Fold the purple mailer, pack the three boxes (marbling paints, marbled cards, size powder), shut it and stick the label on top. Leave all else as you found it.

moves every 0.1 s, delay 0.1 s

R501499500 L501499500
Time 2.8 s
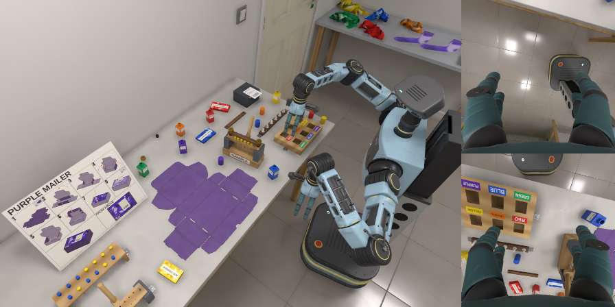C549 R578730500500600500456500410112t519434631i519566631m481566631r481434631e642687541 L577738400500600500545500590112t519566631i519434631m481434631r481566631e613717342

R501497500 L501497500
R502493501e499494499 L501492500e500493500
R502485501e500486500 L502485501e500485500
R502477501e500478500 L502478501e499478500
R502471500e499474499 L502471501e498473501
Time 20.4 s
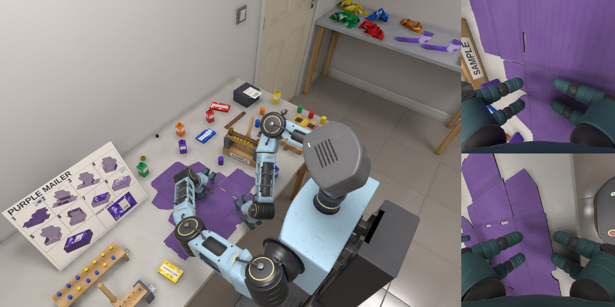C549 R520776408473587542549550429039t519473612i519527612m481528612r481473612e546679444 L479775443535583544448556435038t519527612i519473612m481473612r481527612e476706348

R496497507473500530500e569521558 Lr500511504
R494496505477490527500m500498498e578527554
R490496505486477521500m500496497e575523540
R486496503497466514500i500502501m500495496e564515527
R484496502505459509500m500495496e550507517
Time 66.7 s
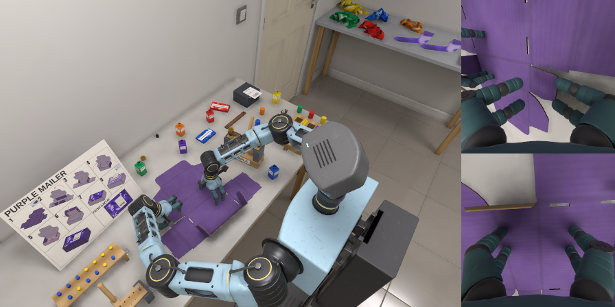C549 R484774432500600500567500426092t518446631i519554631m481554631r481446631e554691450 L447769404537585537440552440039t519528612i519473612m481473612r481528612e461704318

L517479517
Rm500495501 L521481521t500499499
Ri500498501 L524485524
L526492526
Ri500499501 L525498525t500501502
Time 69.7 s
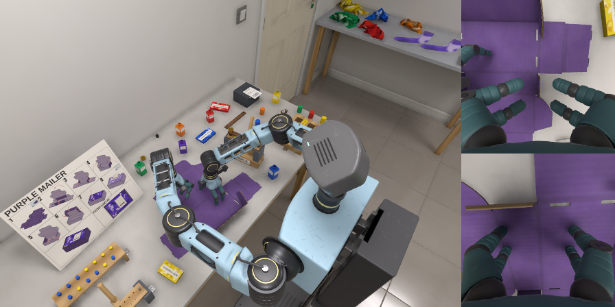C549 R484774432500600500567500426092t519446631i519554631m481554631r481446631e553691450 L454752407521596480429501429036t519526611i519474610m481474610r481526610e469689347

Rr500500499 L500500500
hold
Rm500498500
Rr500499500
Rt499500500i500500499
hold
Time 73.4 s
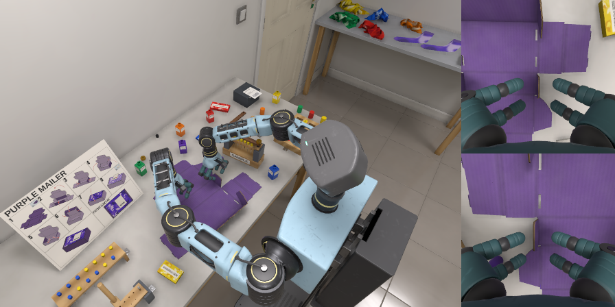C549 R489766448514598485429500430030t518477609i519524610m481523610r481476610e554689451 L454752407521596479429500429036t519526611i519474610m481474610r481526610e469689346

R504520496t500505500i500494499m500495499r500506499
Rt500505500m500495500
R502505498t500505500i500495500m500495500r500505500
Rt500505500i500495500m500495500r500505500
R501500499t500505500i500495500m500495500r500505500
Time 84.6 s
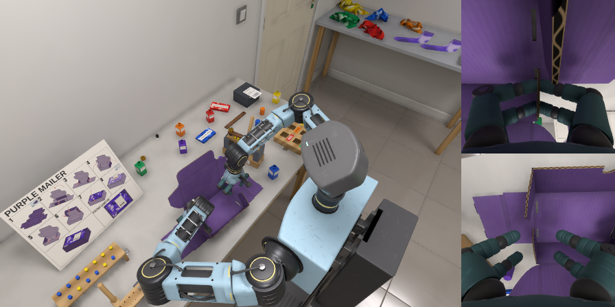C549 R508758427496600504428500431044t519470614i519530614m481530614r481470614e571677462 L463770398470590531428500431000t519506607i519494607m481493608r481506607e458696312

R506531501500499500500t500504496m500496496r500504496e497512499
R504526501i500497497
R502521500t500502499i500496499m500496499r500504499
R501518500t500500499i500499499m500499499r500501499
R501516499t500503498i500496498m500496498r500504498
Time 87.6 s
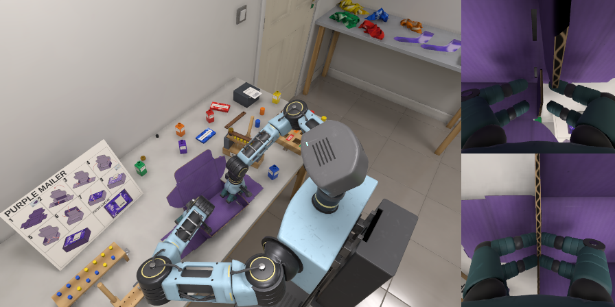C549 R509773427496600504429500430000t519494608i519507608m481507607r481493608e568683461 L463769398471591531428500431030t519523609i519477609m481477609r481523609e458695312

R498503499499500499500 L502486498495500496500
R496506500 L502486498495500496500
R496507500498500499500 L502486498496500496500m500499500
R496508500498500499500 L502486499496500496500
R495510501498500498500 L501487499496500495500
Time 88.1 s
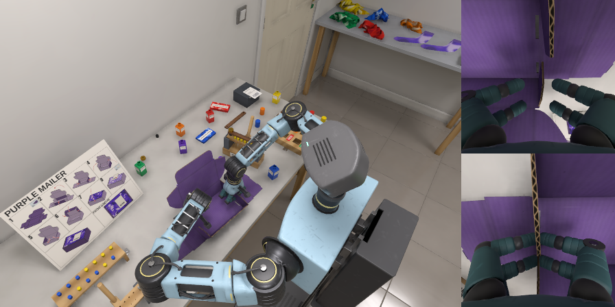C549 R507774426497600503429500430000t519494608i519507608m481506606r481494607e567685460 L464763397477594525428500431034t519525610i519475609m481475609r481524609e457692312

R495512502498500498500m500491495r500509495 L501487500495500495500
R494513503498500498500m500491494r500509494 L500487499495500495500
R496513503 L499486494497501491500
L498485488500501486500t500503502i500497503m500497503r500503503
L495484478504502479500
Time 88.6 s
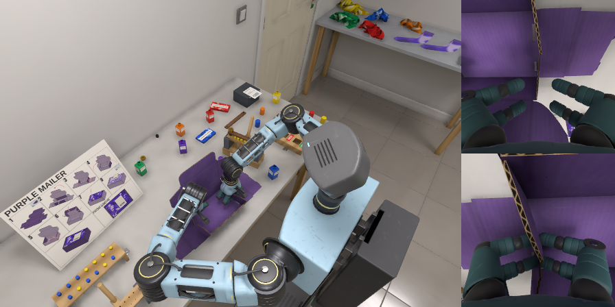C549 R505777427499600501429500430000t518494607i519508608m481507606r481494606e565686459 L464758395488597520428505431035t519525610i519475610m481475610r481525610e456689310

L494484469507503473500i500498502m500498502
L488487464510503469500
L482493463511503469500
R503506502 L472504464510502475500e509504463
L464517466508501482500
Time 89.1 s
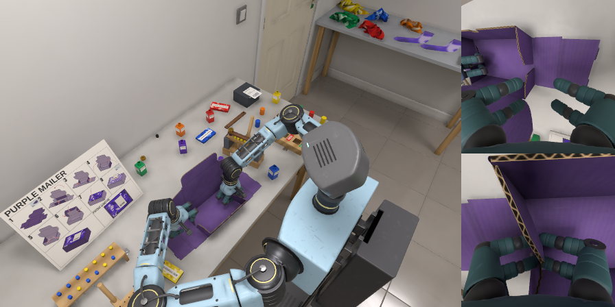C549 R505777427499600501429500430000t518494607i519508608m481507606r481494606e565687459 L459754380528591532435542437039t519527612i519473612m481473612r481527612e459690290

L462529472506501489500
L466538478504500494500
L476543486502500497500
L486544492501500499500
L494532497
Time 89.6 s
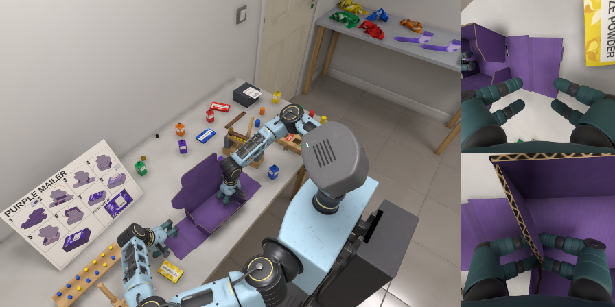C549 R505777427499600501429500430000t518494607i519508608m481507606r481494606e565686459 L446769372539584537440554441039t519527612i519473612m481473612r481527612e460696289

L499517499
hold
hold
hold
hold
hold
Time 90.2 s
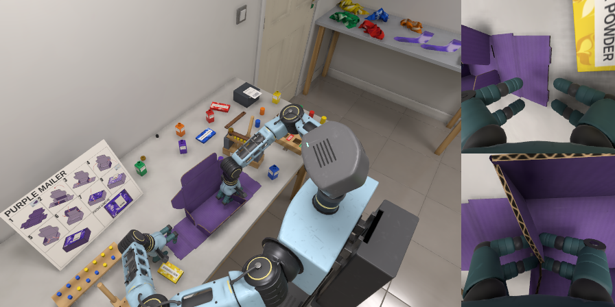C549 R505777427499600501429500430000t518494607i519508608m481507606r481494606e565686459 L446773371538585537440553441039t519527612i519473612m481473612r481527612e460698290

hold
L500499502
hold
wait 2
R503510504499499500500
R504514505499498500500
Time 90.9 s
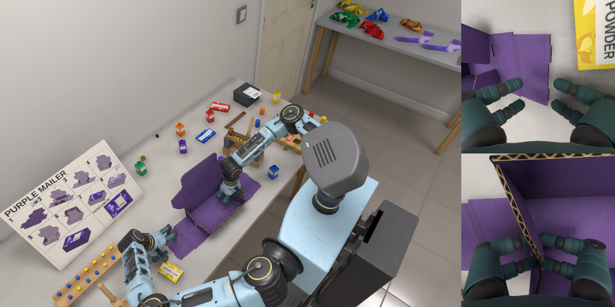C549 R505777427499600501429500430000t518494607i519508608m481507606r481494606e565687459 L445773371538585537440553441039t519527612i519473612m481473612r481527612e460698290

R504517506500498499500
R504518505
R504515504
R504512502500500501500
R504510502504500504500
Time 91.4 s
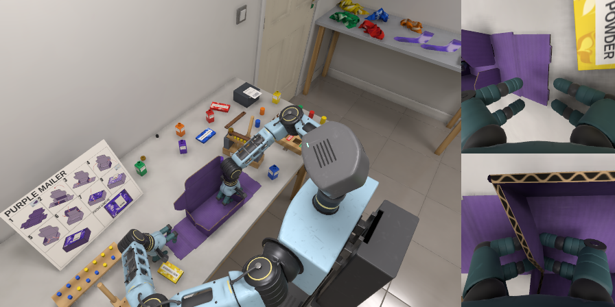C549 R505779428499600501430500429000t518495606i519508607m481507605r481494604e565688459 L445773371538585537440553441039t519527612i519473612m481473612r481527612e460698290

R503507502508499508500e501498501 L501500501
R503507502507499507500e499496500
Re499497500
R504506502502500502500
hold
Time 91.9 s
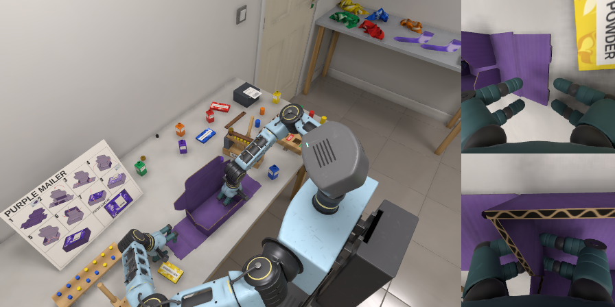C549 R504779428491599509430500428000t518495606i519508607m481507606r481493606e565686459 L445773371538585537440553441039t519527612i519473612m481473612r481527612e460698290

hold
hold
R504506502502500502500
R503505502504500504500
R503505502504499504500
R503506502503499503500
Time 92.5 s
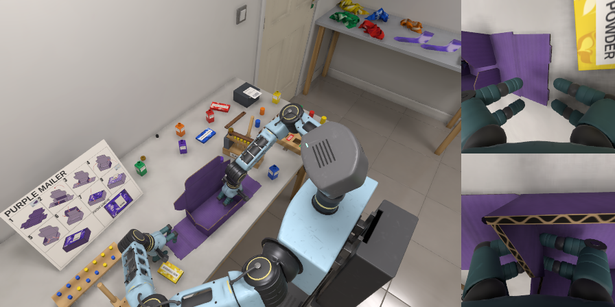C549 R504779428489599511430500429000t518495606i519508607m481507606r481493606e565686459 L445773372538585537440553441039t519527612i519473612m481473612r481527612e460698290

hold
hold
R504506501501500501500
hold
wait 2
R504506502503500503500
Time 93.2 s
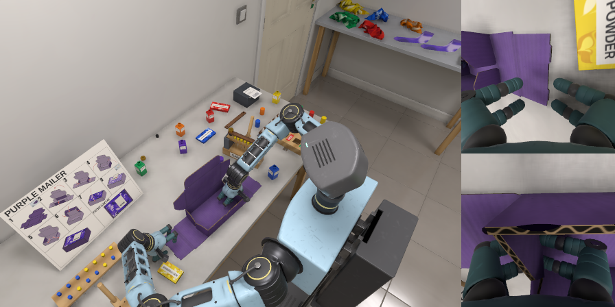C549 R504779428487598512430500428000t518495606i519508607m481507606r481493606e566686459 L445773372538585537440553441039t519527612i519473612m481473612r481527612e460698290

R504505502505500505500
hold
Ri500490494m500490493r500510493
hold
hold
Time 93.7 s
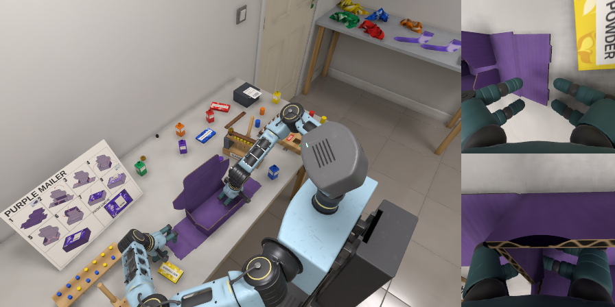C549 R504779429484597516430500428000t518495606i519508606m481507607r481493607e566685459 L445773372538585537440553441039t519527612i519473612m481473612r481527612e460698290

L506504500500498500500e499498501
L510508501500497500500
L511508502
L511505505
Ri500490495r500510492 L510502508
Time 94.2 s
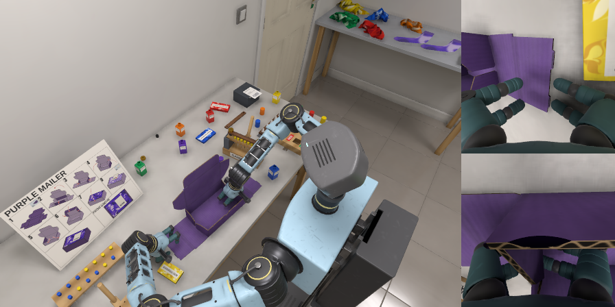C549 R504779429484597516430500428000t518495606i519508606m481507607r481493607e566685459 L448776372537585538442553439039t519527612i519473612m481473612r481527612e460698289

L511500510
L509496508
L507492506
Ri500490494r500510493 L506488505
L506485505
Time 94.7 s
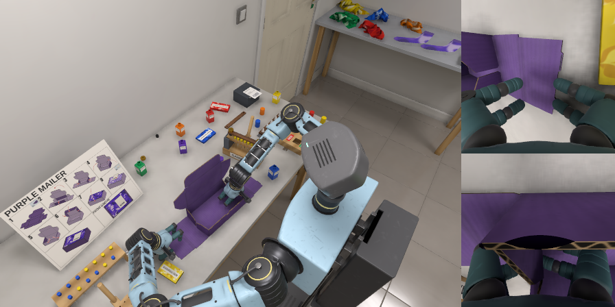C549 R505779429484597516430500428000t518494606i519507606m481507607r481493607e566685460 L450774374537585538442553438039t519527612i519473612m481473612r481530614e460697289

L507482507r500497497
L509481508
L511481510r500496496
L512484511r500496497
L510490509r500497497
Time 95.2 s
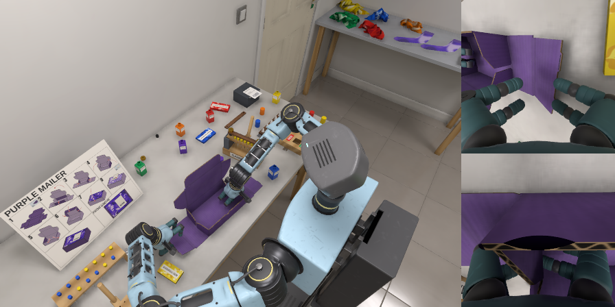C549 R505779429484597516430500428000t518494606i519507606m481507607r481493607e566685460 L452766376536585538442552438039t519527612i519473612m481473612r481527611e460695288

Lr500499499
R500505500501500501500 L505499504
Lr500502502
hold
Lr500503503
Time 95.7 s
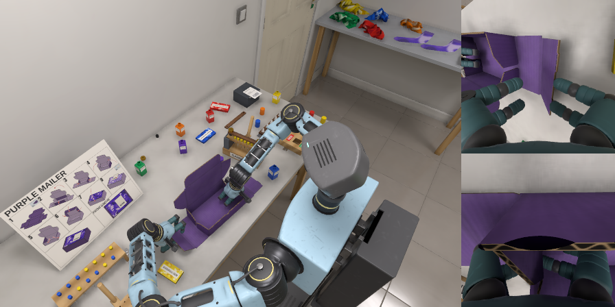C549 R505779429484597516430500428000t518494606i519507606m481507607r481493607e566685459 L453764377536585538441553439039t519527612i519473612m481473612r481525609e460694288

L506492505r500503504
L511475511501501498500r500504504
L518461519503501497500
L524454525504501496500r500501501e496489506
L529457530506501494500r500500499e496491509
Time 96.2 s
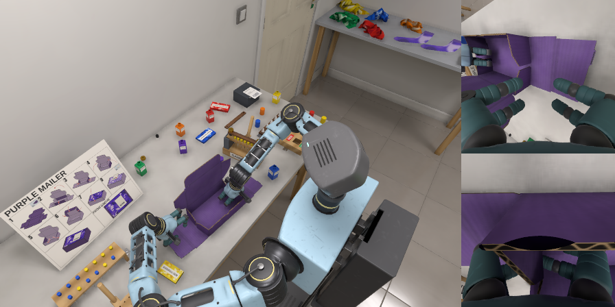C549 R505779429484597516430500428000t518494606i519507606m481507607r481493607e566685459 L458754382539583540442556440039t519527612i519473612m481473612r481528613e459692289

L534463534508501492500r500499499e496496513
L536472538510500490500e497503515
L538481540511500489500e497507519
L539494537508500492500
L539509531504500496500
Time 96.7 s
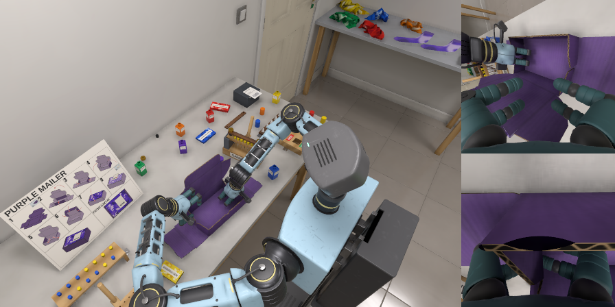C549 R505779429484597516430500428000t518494606i519507606m481507607r481493607e566685459 L474742398549572549450570448039t519527612i519473612m481473612r481528612e458692296

L537523523498500502500
L532533516493500507500
L525538509491500510500
L517539503491500510500
L503519493
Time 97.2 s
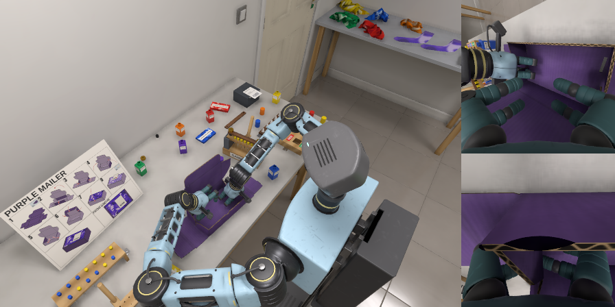C549 R505779429484597516430500428000t518494606i519507606m481507607r481493607e566685459 L486755405543579543444561443039t519527612i519473612m481473612r481528612e457695306

L485486480499499501500e499490479
L467463464504499496500e501484455
L451460449507500493500e506485441
L443475439508501492500e512491439
L440494436508501492500e515496447
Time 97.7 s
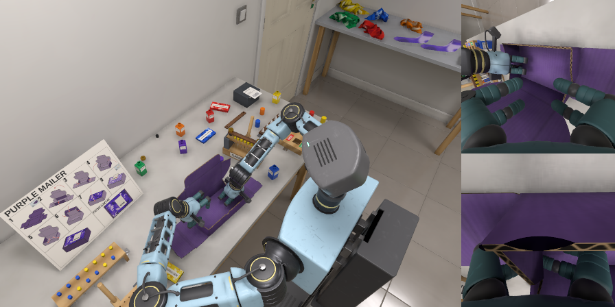C549 R505779429484597516430500428000t518494606i519507606m481507607r481493607e566685459 L472746389545576547447565445039t519527612i519473612m481473612r481528612e459691289

L450505448506500494500
L470506468
hold
hold
L500500500
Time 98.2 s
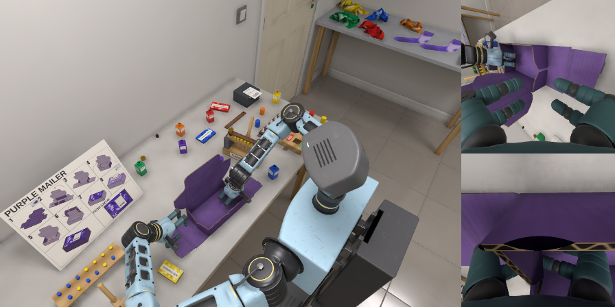C549 R505779429484597516430500428000t518494606i519507606m481507607r481493607e566685459 L460747376549571551451571449039t519527612i519473612m481473612r481528612e462691280

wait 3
L500500500
hold
hold
L505506505492501508500
L507513509484500515500
L497521505484500516500
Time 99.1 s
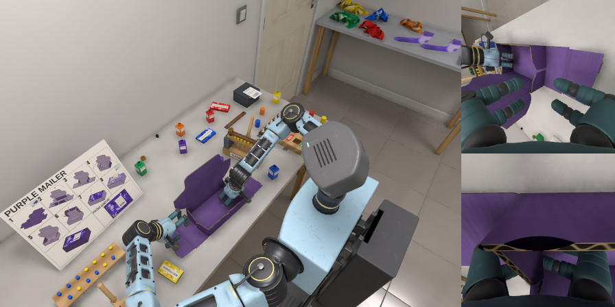C549 R505779429484597516430500428000t518494606i519507606m481507607r481493607e566685459 L460750377544578545446563444039t519527612i519473612m481473612r481528612e461690282

L482528495488499512500
L470536486495500505500
L467542481499500501500
L474547484501500499500
L484546490e501515509
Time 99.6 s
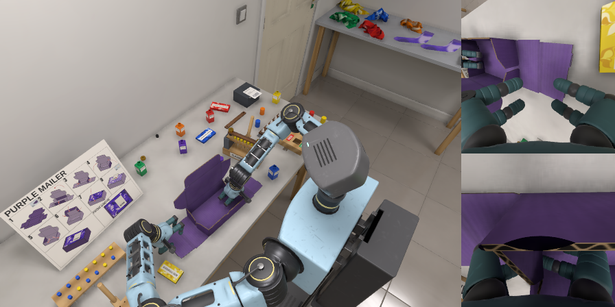C549 R505779429484597516430500428000t518494606i519507606m481507607r481493607e566685459 L450765373537585537441553439039t519527612i519473612m481473612r481528612e460694286

L493533495e500509508
L497517499
hold
hold
hold
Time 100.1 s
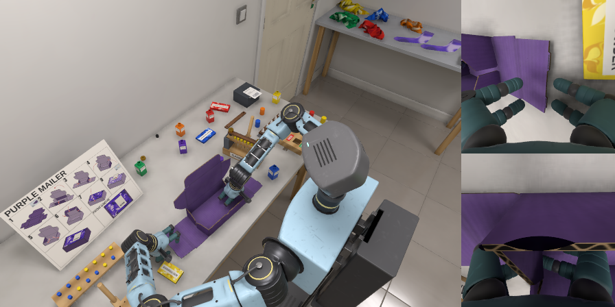C549 R505779429484597516430500428000t518494606i519507606m481507607r481493607e566685459 L448774371537585538441553439039t519527612i519473612m481473612r481528612e460697289

L502504502
L503507503
L504507505
L505504506
L505500505
L505497504
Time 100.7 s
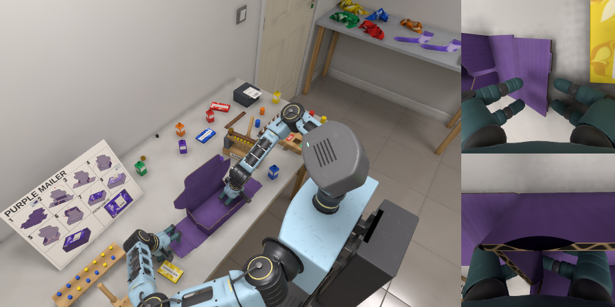C549 R505779429484597516430500428000t518494606i519507606m481507607r481493607e566685459 L449776373537585538441553439039t519527612i519473612m481473612r481528612e460698290

Rt500506498i500490495r500510492 L504492503501500499500
L504487504502500499500
L505482505503500498500
L506479507504500497500
L508478508504500496500
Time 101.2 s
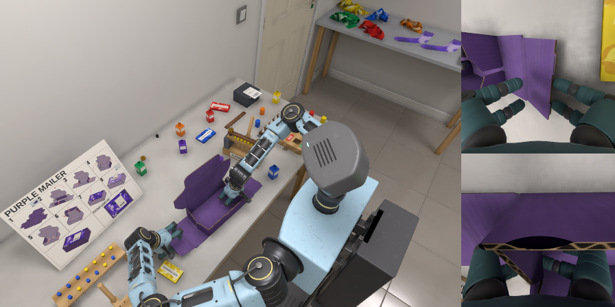C549 R505779429484597516430500428000t518494606i519507606m481507607r481493607e566685459 L451771375538583540442555440039t519527612i519473612m481473612r481528612e460696289

L508479508504500496500
L507485506
hold
hold
hold
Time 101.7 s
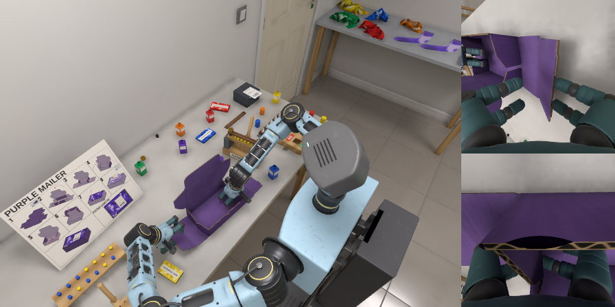C549 R505779429484597516430500428000t518494606i519507606m481507607r481493607e566685459 L453764377542580543444560443039t519527612i519473612m481473612r481528612e460695288

hold
L509490505500500499500
L517480510
L524471515
L528468518
